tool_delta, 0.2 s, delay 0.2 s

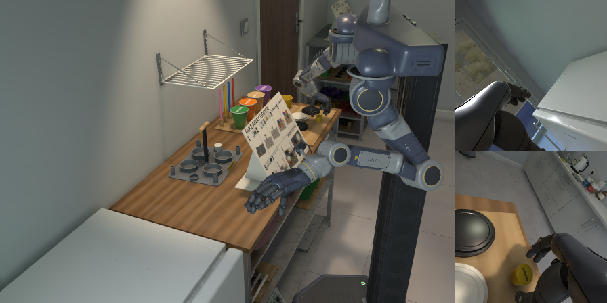R 420 956 2103, 0 100 0, 95 0 31, 56, tips 15 11 124, 24 82 126, 6 82 125, -10 40 66, -22 39 60. L 69 722 987, -45 87 -21, 78 50 37, 96, tips 15 12 123, 21 -106 124, 4 -106 125, -13 -107 122, -28 -104 102. Base. Camera 1009, -2 48 88, 100 5 0

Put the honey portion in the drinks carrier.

R500500515500500500499t500500500i500500500m500500500r500500500l500500500 L500500500
